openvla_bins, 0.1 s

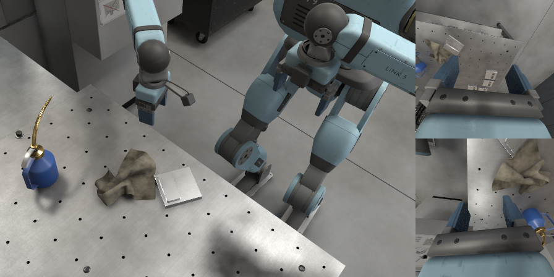R -140 -75 1126, -10 64 76, -33 70 -63, 66. L 195 -92 920, -10 65 76, 77 53 -35, 94. Camera 1864, 10 -65 -76

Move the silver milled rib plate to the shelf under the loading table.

134 148 126 123 149 152 171 128 128 128 128 128 128 255
